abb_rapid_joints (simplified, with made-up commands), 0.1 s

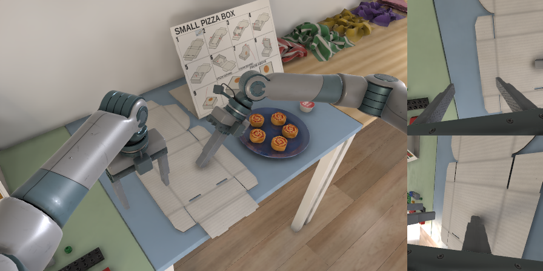R joints 74 29 -76 89 99 -61 53, 660 16 758, 1 65 -76, 0 -76 -65, 0. L joints 95 38 -93 95 95 -88 57, 639 203 799, 0 -3 -100, 0 -100 3, 100. Torso joints 517. Base. Camera 219 350 1421, 56 -43 -71, -60 -80 1
T_ROB_R: MoveAbsJ [74.1,28.7,-76.3,88.5,98.8,-61.4,52.6], v10, fine, tool0;
T_ROB_R: g_MoveTo 0.0;
T_ROB_L: MoveAbsJ [94.8,37.8,-93.1,95.1,94.8,-88.0,57.1], v10, fine, tool0;
T_ROB_L: g_MoveTo 100.0;
Set_torso [517.0];
Set_base [0.0,0.0,0.0];

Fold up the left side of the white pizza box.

T_ROB_R: MoveAbsJ [74.2,25.8,-77.4,89.3,96.5,-60.3,56.7], v200, fine, tool0;
T_ROB_L: MoveAbsJ [94.0,36.7,-93.5,94.4,94.1,-86.7,57.5], v150, fine, tool0;
Set_torso [513.7];
